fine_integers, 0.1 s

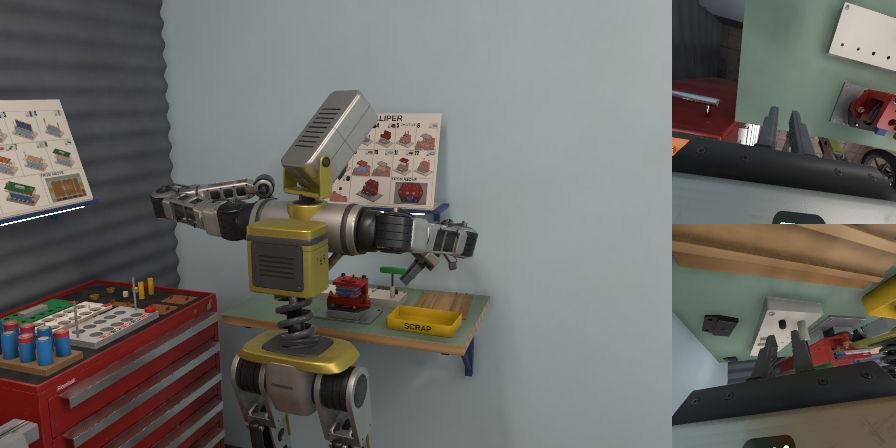R 515 -100 71, -37 57 -73, -84 -54 0, 21. L 300 263 182, 14 0 -99, 4 -100 0, 17. Base. Camera -1371 -723 651, 89 41 -20, 41 -91 -1
51514,-9969,7088,-23122,12626,9148,2052,30048,26293,18152,-31329,-636,-2189,1669,0,0,0

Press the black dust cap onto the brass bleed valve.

51537,-9995,7118,-23130,12616,9091,2052,30080,26286,18135,-31324,-621,-2181,1669,-7,-1,2
